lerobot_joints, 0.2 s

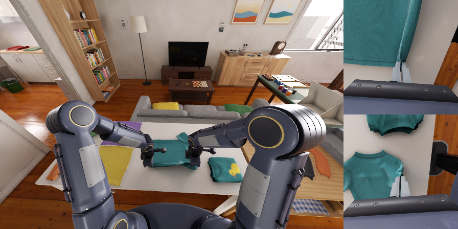R joints -34 34 -16 119 -17 37 122, 370 -94 951, 0 0 -100, -100 -4 0, 2. L joints 1 39 11 120 -51 35 -33, 382 152 890, 0 0 -100, -100 -6 0, 3. Torso joints 574. Base. Camera 57 5 1596, 75 4 -66, 5 -100 0
{"right_j1.pos": -34.3, "right_j2.pos": 33.7, "right_j3.pos": -16.2, "right_j4.pos": 119.0, "right_j5.pos": -17.0, "right_j6.pos": 36.7, "right_j7.pos": 122.4, "right_grip.pos": 2, "left_j1.pos": 1.1, "left_j2.pos": 39.2, "left_j3.pos": 10.6, "left_j4.pos": 120.3, "left_j5.pos": -51.4, "left_j6.pos": 35.0, "left_j7.pos": -33.2, "left_grip.pos": 3, "t1.pos": 574.2, "forward.pos": 0.0, "left.pos": 0.0, "turn_left.pos": 0.0}

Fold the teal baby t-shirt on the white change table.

{"right_j1.pos": -32.3, "right_j2.pos": 35.4, "right_j3.pos": -15.5, "right_j4.pos": 114.3, "right_j5.pos": -16.2, "right_j6.pos": 39.1, "right_j7.pos": 119.7, "right_grip.pos": 0, "left_j1.pos": 1.6, "left_j2.pos": 39.6, "left_j3.pos": 11.0, "left_j4.pos": 118.9, "left_j5.pos": -50.7, "left_j6.pos": 35.9, "left_j7.pos": -34.4, "left_grip.pos": 6, "t1.pos": 574.2, "forward.pos": -0.1, "left.pos": -0.1, "turn_left.pos": 0.0}
